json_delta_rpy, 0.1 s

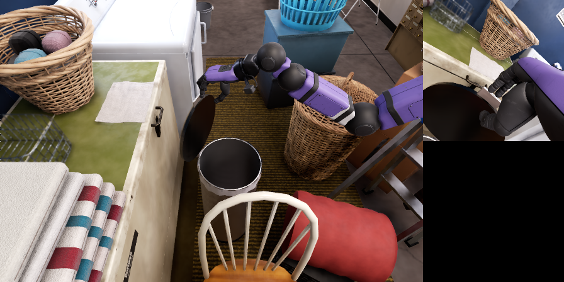R 688 -162 1007, 29 -8 -95, 91 -27 30, 34, tips 15 23 122, 21 72 123, 4 73 123, -12 73 120, -28 75 108. Base. Camera 659 451 1521, 3 -64 -77, -100 -2 -2

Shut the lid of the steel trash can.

{"arm": {"position": {"x": 13.3, "y": -5.6, "z": 0.7}, "rotation": {"roll": 0.6, "pitch": 0.7, "yaw": 0.2}}}
